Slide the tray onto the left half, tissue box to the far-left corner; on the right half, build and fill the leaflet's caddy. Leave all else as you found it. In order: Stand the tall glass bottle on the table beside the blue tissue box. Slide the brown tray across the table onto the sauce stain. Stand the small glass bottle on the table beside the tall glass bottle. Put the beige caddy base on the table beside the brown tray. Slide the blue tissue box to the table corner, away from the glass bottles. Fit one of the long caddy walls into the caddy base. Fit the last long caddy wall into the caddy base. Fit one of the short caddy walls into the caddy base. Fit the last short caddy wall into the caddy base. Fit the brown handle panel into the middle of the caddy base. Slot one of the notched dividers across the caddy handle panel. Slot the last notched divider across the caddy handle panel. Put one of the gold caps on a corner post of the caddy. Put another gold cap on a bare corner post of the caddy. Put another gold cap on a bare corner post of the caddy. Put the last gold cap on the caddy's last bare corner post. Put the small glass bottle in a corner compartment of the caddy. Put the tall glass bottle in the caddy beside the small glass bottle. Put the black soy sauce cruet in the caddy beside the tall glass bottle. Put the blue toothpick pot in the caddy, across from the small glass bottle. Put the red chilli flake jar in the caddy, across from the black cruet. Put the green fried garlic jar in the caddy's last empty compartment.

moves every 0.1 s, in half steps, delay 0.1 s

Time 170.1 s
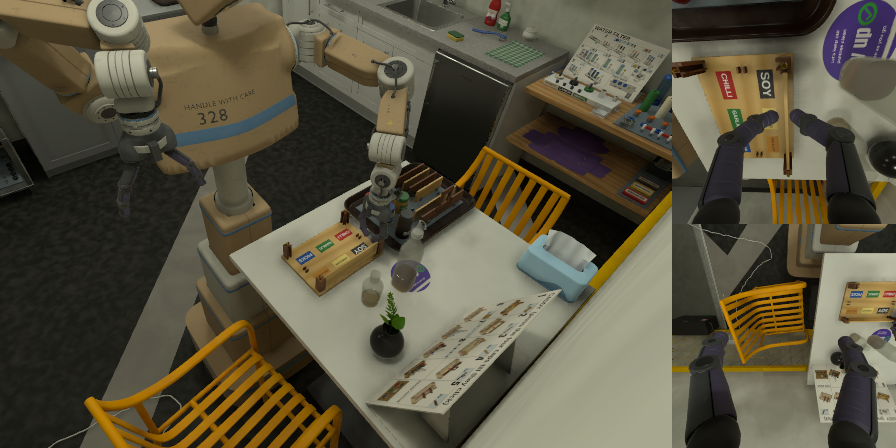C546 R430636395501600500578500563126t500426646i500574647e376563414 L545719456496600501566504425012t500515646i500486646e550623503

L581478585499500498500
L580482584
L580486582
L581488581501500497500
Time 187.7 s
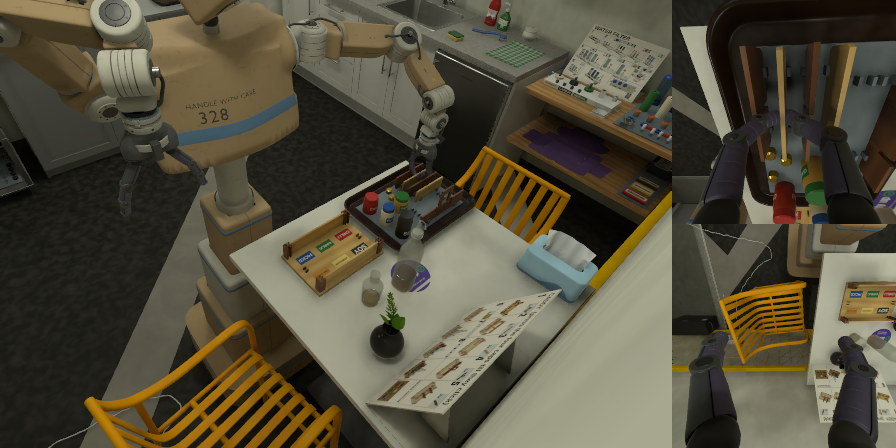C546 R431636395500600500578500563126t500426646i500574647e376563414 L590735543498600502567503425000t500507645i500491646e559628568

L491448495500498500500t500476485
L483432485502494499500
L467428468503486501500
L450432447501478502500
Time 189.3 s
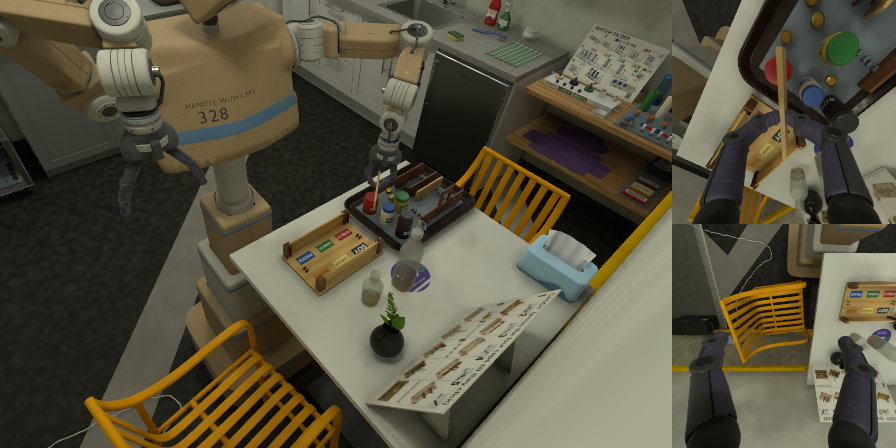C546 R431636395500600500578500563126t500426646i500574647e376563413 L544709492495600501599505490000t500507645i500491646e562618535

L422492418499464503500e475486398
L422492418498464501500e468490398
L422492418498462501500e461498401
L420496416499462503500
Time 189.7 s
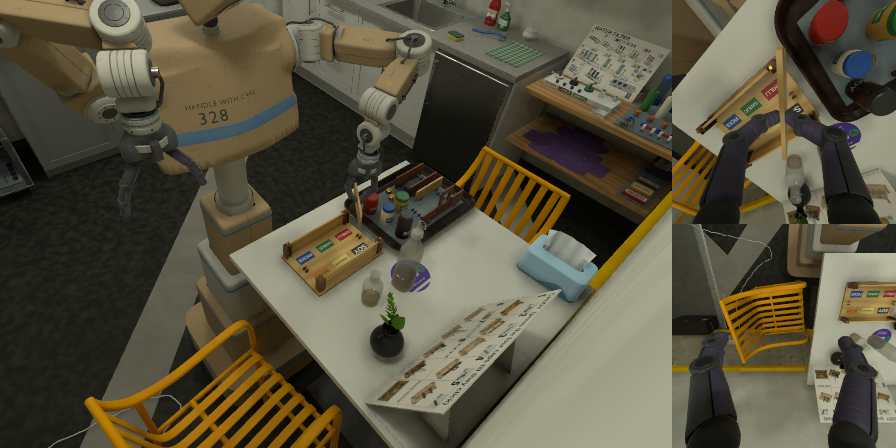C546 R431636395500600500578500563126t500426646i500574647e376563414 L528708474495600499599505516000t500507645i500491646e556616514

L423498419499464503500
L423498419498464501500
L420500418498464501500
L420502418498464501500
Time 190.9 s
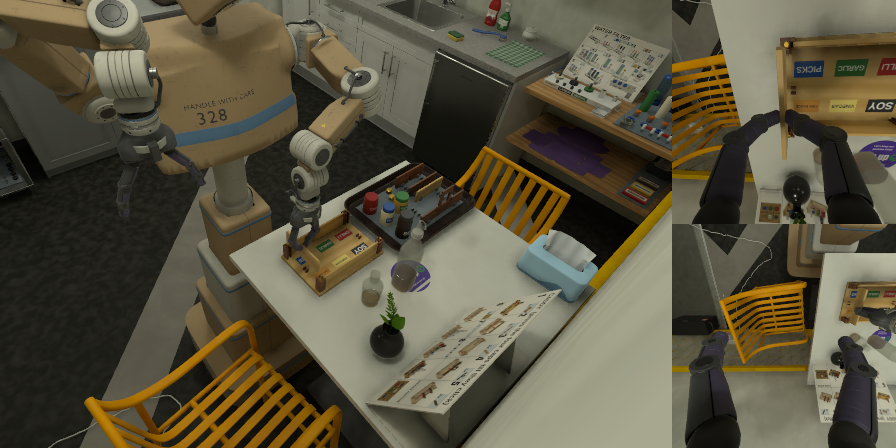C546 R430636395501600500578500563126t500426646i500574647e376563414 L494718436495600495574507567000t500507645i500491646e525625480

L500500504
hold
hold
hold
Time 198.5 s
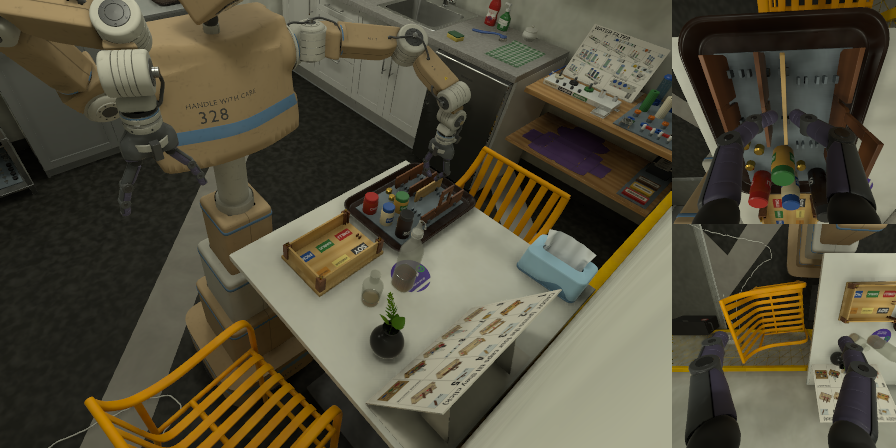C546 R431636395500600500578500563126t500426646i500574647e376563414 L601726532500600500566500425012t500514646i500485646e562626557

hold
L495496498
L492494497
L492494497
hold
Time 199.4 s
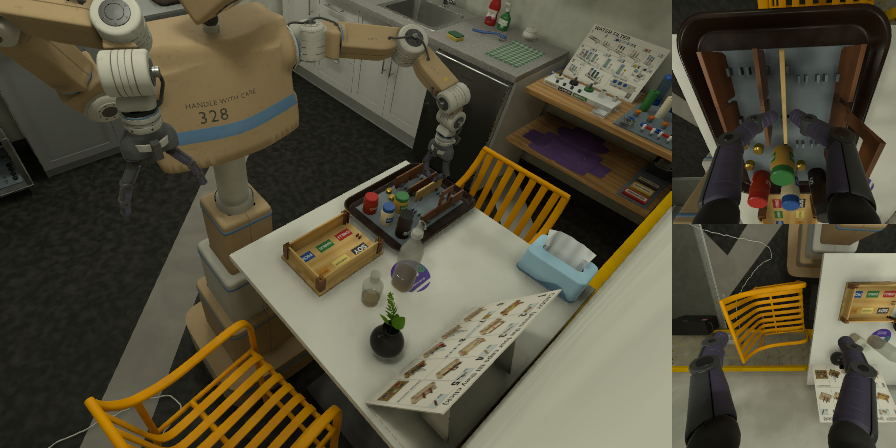C546 R431636395500600500578500563126t500426646i500574647e376563414 L600728531499600501566502425012t500514646i500485646e562627555

L497530499
L497526499
L496518502
L494508502
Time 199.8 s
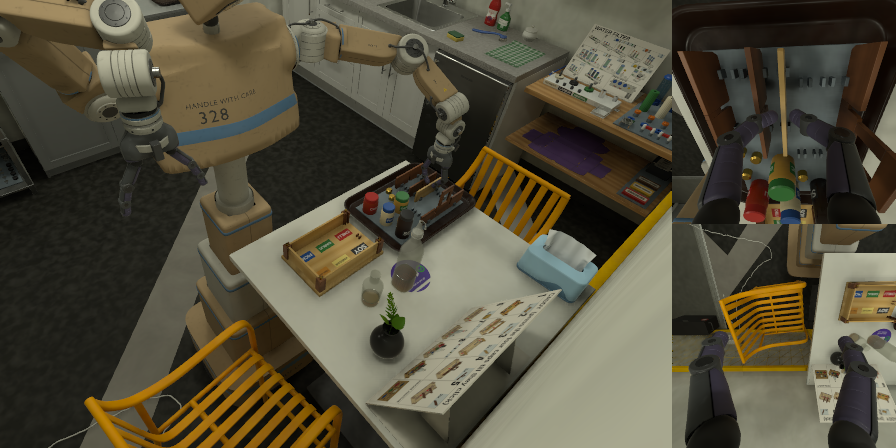C546 R431636395500600500578500563126t500426646i500574647e376563414 L600734531498600502566503425012t500514646i500485646e562631551

L496500502
hold
hold
Lt500496500i500504500
hold
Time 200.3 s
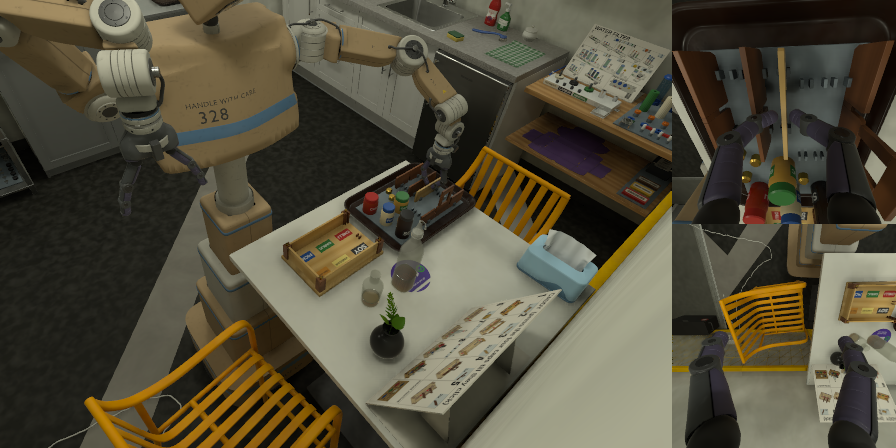C546 R431636395500600500578500563126t500426646i500574647e376563414 L600735531498600502566503425011t500514646i500486646e562631551

hold
Lt500496500i500504500
Li500504500
Lt500498500i500502500
Lt500492496i500514493
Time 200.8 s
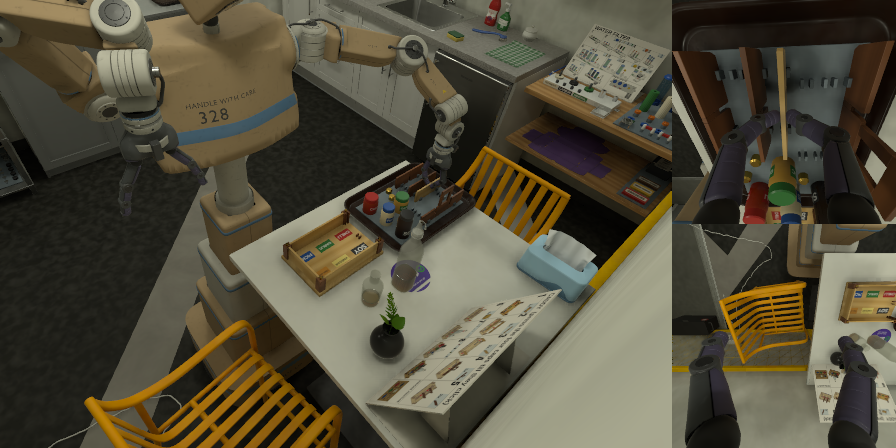C546 R431636395500600500578500563126t500426646i500574647e376563414 L600735531498600502566503425003t500509646i500489647e562631551

Lt500482490i500527484
Lt500475484i500536475
Lt500476485
L496486500
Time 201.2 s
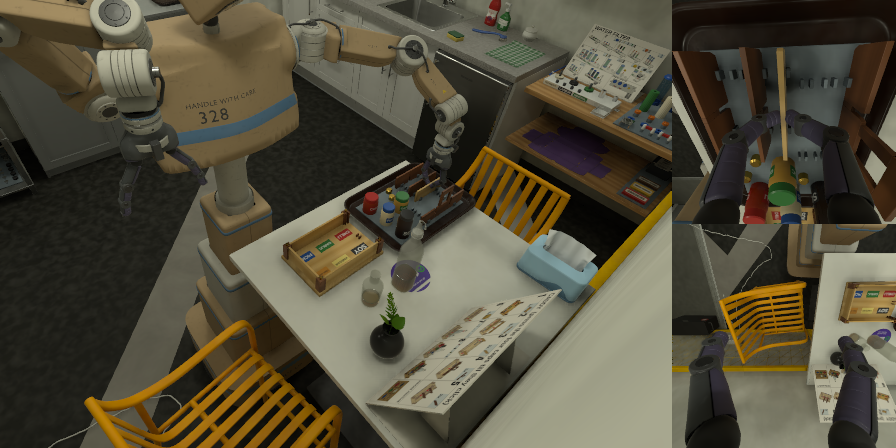C546 R431636395500600500578500563126t500426646i500574647e376563414 L600735531498600502566503425000t500507645i500491645e562631551

L496470500t500477486
L492448497500502500500
L488428492501506502500
L475420482501514502500
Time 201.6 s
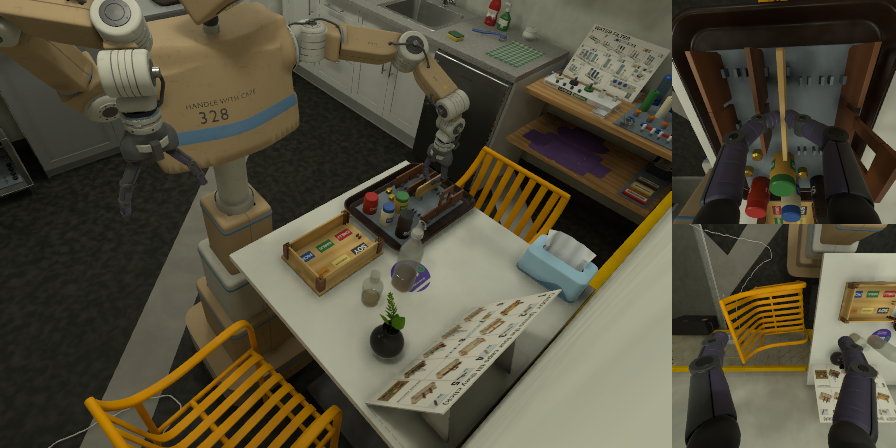C546 R431636395500600500578500563126t500426646i500574647e376563414 L600728531498600502566503425000t500507644i500491645e562626555

L461422469501526502500
L449436461503534501500
L444450454503536501500
L441462453501538502500
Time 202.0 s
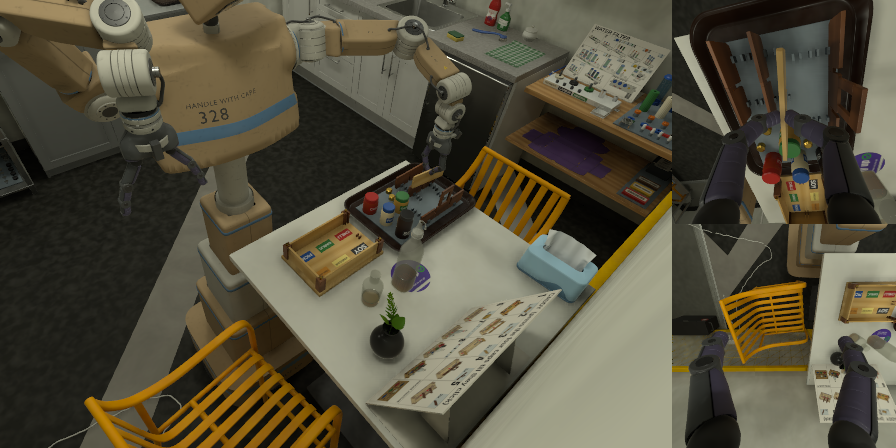C546 R431636395500600500578500563126t500426646i500574647e376563414 L592714524499600503550503414000t500507644i500491645e562619558

L441470451501540502500
L441478453501540502500
L441482453501538502500
L443486452501538502500
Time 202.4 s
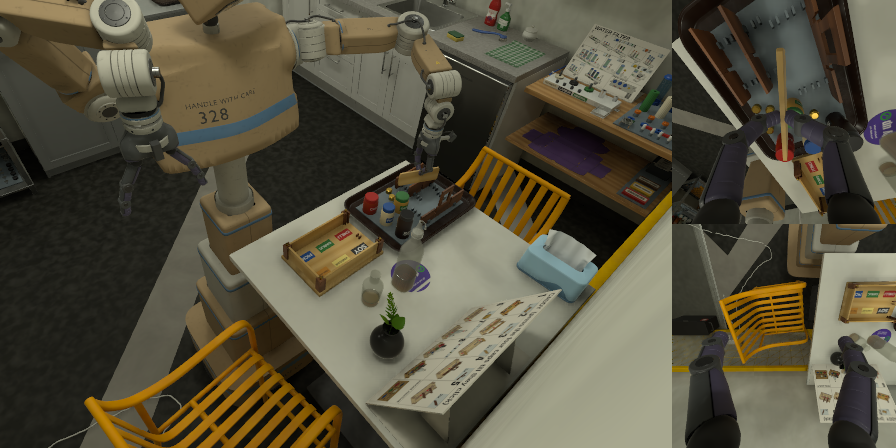C546 R431636395500600500578500563126t500426646i500574647e376563414 L581709514499600504525504403000t500507644i500491645e562617555

L443488452503538501500
L441492453503538501500
L441492453501538502500
L441494453500540500500
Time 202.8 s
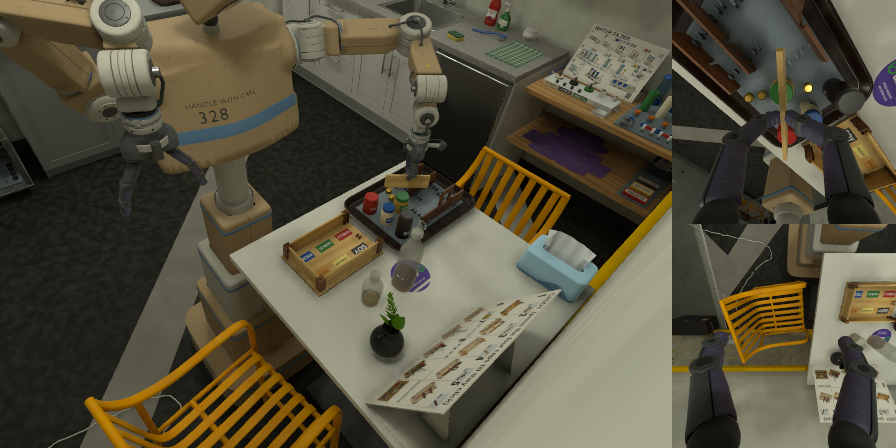C546 R431636395500600500578500563126t500426646i500574647e376563414 L570707505501600506498506400000t500507644i500491645e563615547

L442496455500538500500
L442496455501538502500
L444498454501538502500e494488438
L443498452500538500500e489482433
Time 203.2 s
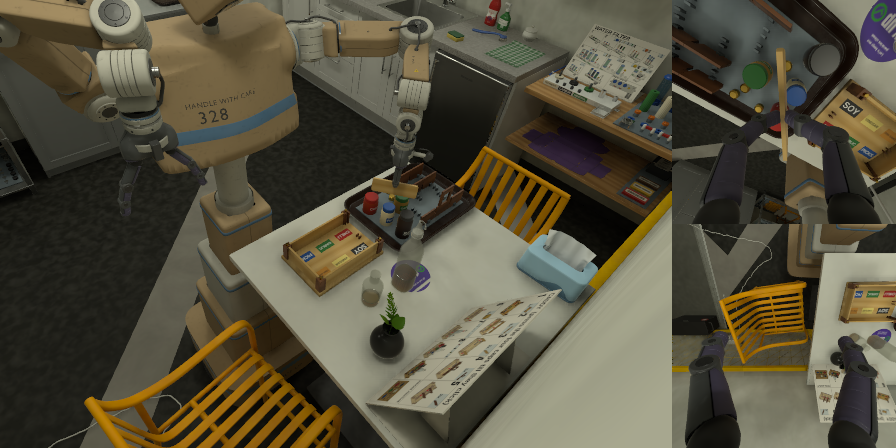C546 R431636395500600500578500563126t500426646i500574647e376563414 L559707495502600506470506405000t500507644i500491645e562614536

L441500453500538500500e488486434
L442504455500540500500e482492432
L444506454500538500500e480498432
L447510457500536500500
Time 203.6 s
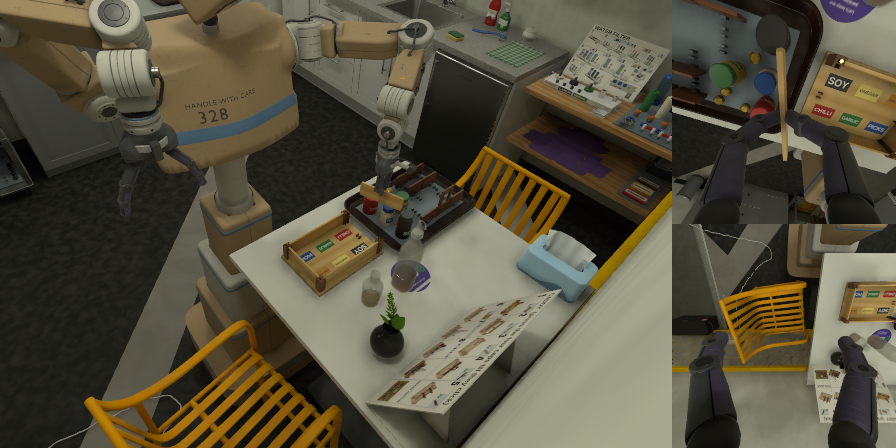C546 R431636395500600500578500563126t500426646i500574647e376563414 L548708485504600506445507417000t500507644i500491645e559612523

L451514460500534500500
L458524468500528500500
L468532476500520500500
L482534488500512500500e493536477
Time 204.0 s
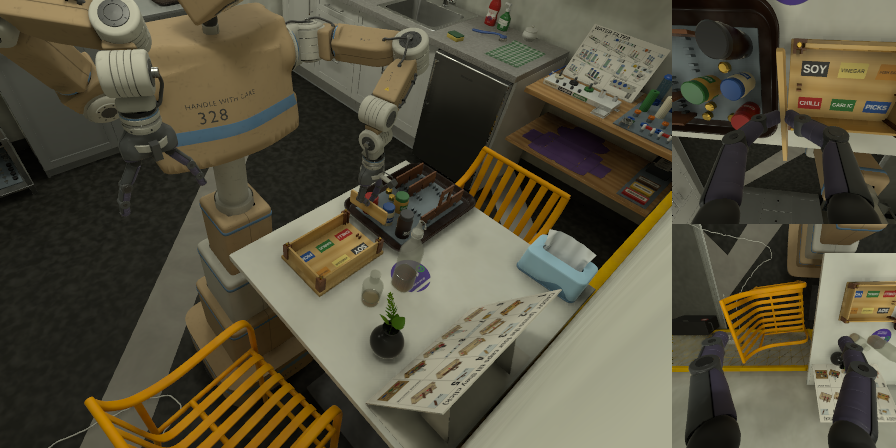C546 R431636395500600500578500563126t500426646i500574647e376563414 L538712477505600506428508431000t500507644i500491645e555615512

L492532497e498536490
L499522503e498520494
hold
L499500503
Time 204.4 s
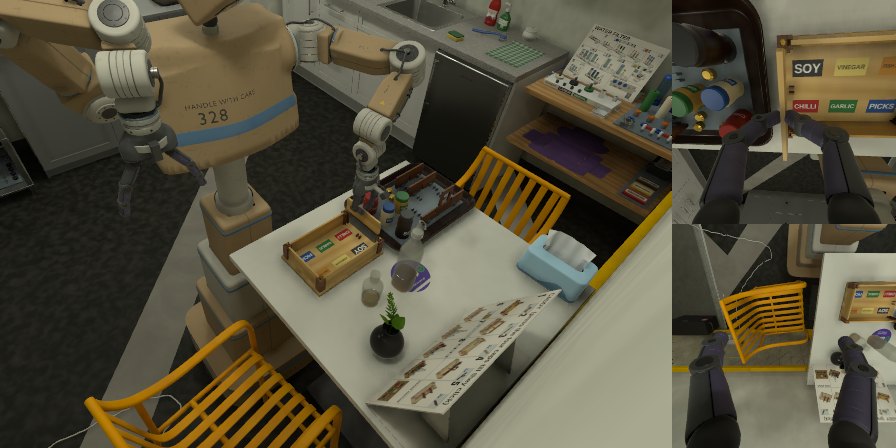C546 R431636395500600500578500563126t500426646i500574647e376563414 L537719475506600506426508434000t500507644i500491645e555619510

hold
hold
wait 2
L500498504
hold
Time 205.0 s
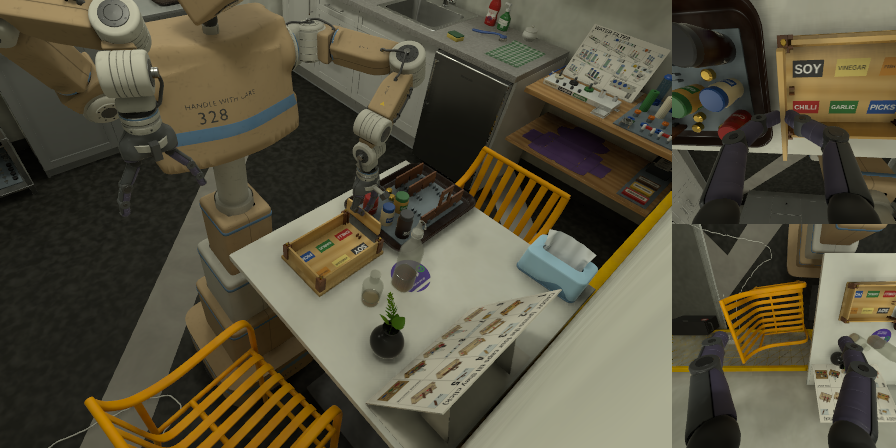C546 R431636395501600500578500563126t500426646i500574647e376563414 L537719476506600505426508434000t500507644i500491645e555619511

hold
hold
L500502500499500503500
L502506499
L502512499499500503500
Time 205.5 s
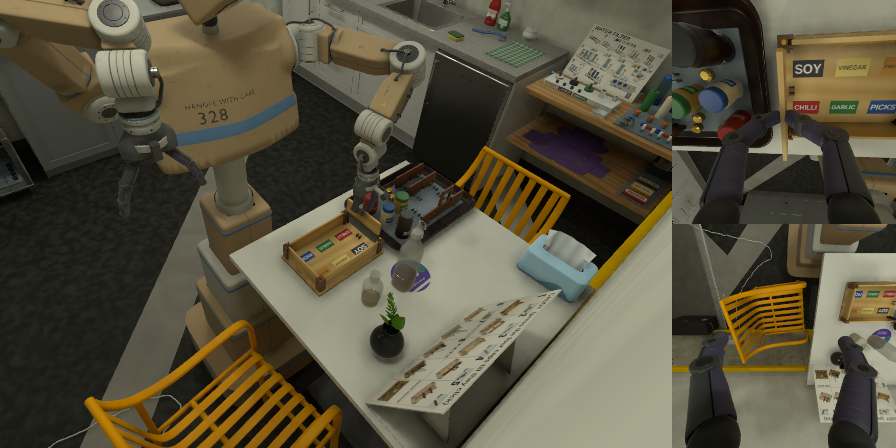C546 R431636395501600500578500563126t500426646i500574647e376563414 L538720476504600505426507433000t500507644i500491645e555620511

L500516500
L497518503
L497516503
L499512503
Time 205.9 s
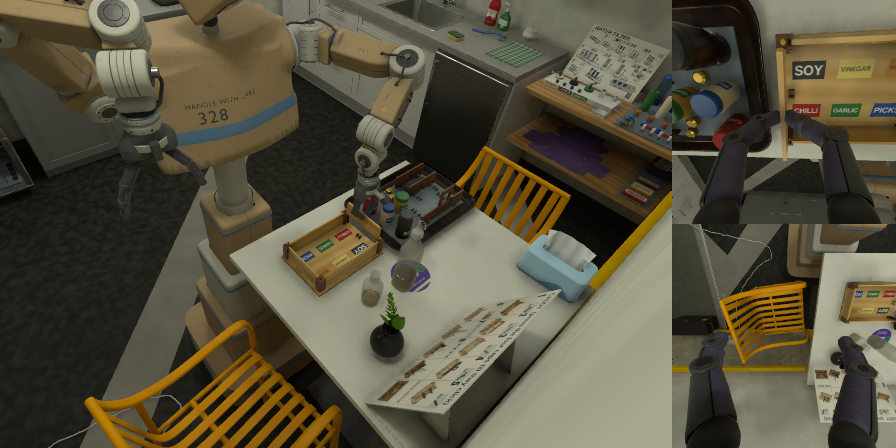C546 R431636395500600500578500563126t500426646i500574647e376563414 L538724475504600505426506433000t500507644i500491645e555623511

L498508501
hold
hold
hold
L499512503
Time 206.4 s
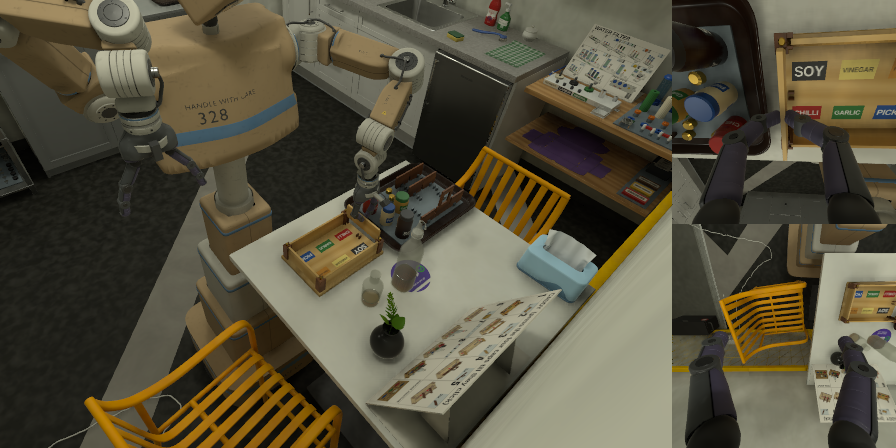C546 R431636395501600500578500563126t500426646i500574647e376563414 L538725475504600505426506434000t500507644i500491645e555624511

L499528503
L499536503
L499534503
L499528503
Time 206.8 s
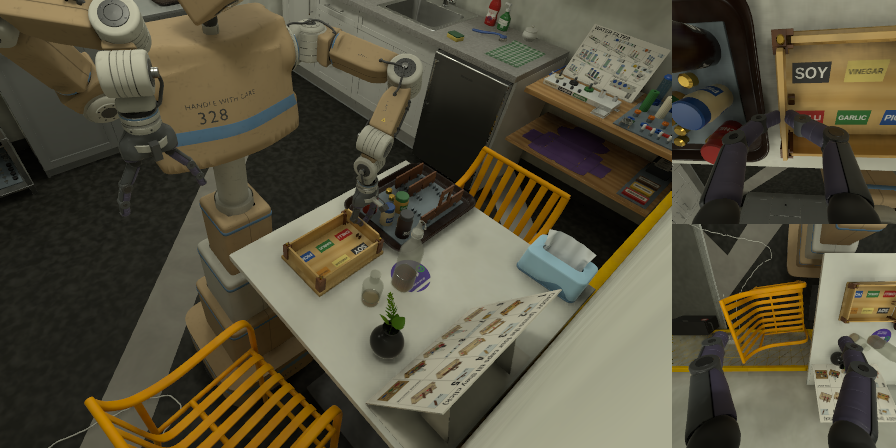C546 R431636395501600500578500563126t500426646i500574647e376563414 L538732475504600505426506434000t500507644i500491645e554628510

L499520503
hold
L499502503
hold
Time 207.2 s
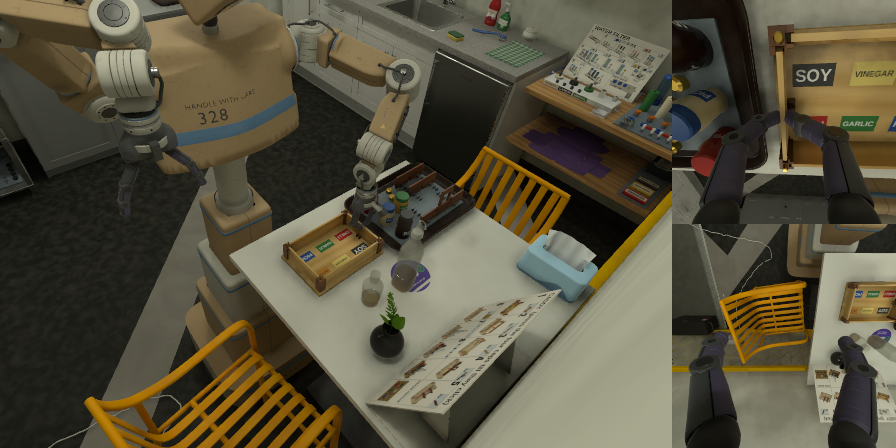C546 R431636395501600500578500563126t500426646i500574647e376563414 L538735475504600505426506434000t500507644i500491645e554630509

hold
Lt500483491i500528484
Lt500494498i500510496
L499498503t500501500i500499500
Lt500503500i500497500
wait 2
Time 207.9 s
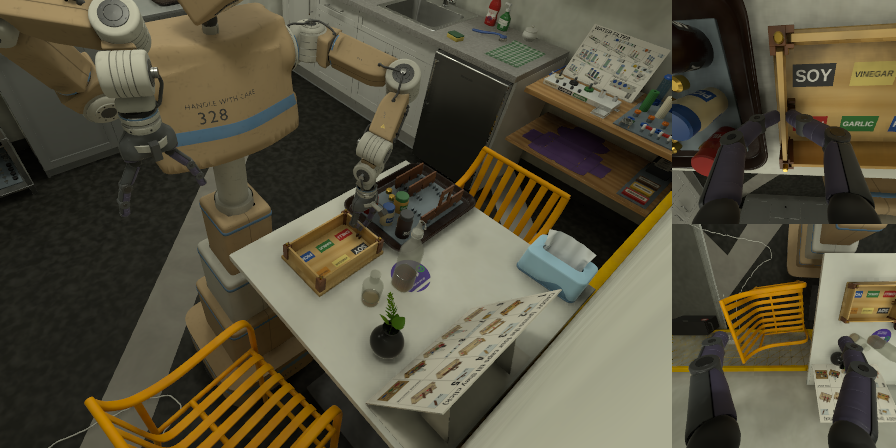C546 R431636395501600500578500563126t500426646i500574647e376563414 L538735475504600505426506434005t500510645i500488646e554631509

L498494501
L496476502
L499456503t500501500
L505442507500496500500t500502501i500499501
